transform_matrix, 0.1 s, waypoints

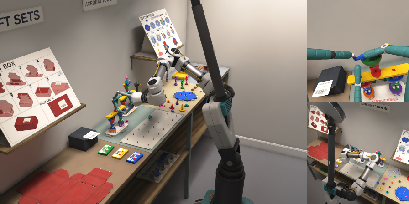R 706 76 199, 97 3 -22, -15 -65 -75, 28, tips 0 -20 167, 18 10 168, -18 10 168. Camera -229 1682 1002, 35 -84 -40, -92 -39 0
matrix: 0.168 -0.147 0.975 0.706 -0.762 -0.646 0.034 0.076 0.625 -0.749 -0.221 0.199; gripper: 0.028; thumb: 0.000 -0.020 0.167; index: 0.018 0.010 0.168; middle: -0.018 0.010 0.168

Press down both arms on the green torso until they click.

matrix: 0.208 -0.219 0.953 0.692 -0.790 -0.612 0.032 0.074 0.577 -0.760 -0.301 0.203; gripper: 0.030; thumb: 0.000 -0.021 0.167; index: 0.019 0.011 0.168
